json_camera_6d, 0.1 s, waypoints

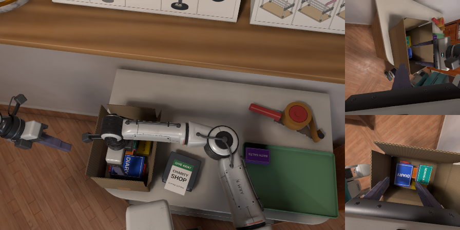R -169 149 1106, -2 44 90, 12 -89 43, 93. L -343 104 1027, 57 37 73, 81 -14 -56, 0. Base. Camera 1239, 1 -38 -92
{"right": {"position": [-0.169, 0.149, 1.106], "rotation": [-0.993, -0.116, 0.039, 0.121, -0.892, 0.435], "gripper": 0.093}, "left": {"position": [-0.343, 0.104, 1.027], "rotation": [0.110, -0.918, 0.381, 0.815, -0.136, -0.563], "gripper": 0.000}, "base": [0.000, 0.000, 0.000]}

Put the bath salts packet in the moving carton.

{"right": {"position": [-0.136, 0.124, 1.050], "rotation": [-0.993, -0.112, 0.042, 0.119, -0.893, 0.434], "gripper": 0.093}, "left": {"position": [-0.343, 0.104, 1.026], "rotation": [0.110, -0.918, 0.381, 0.815, -0.136, -0.563], "gripper": 0.000}, "base": [0.000, 0.000, 0.000]}
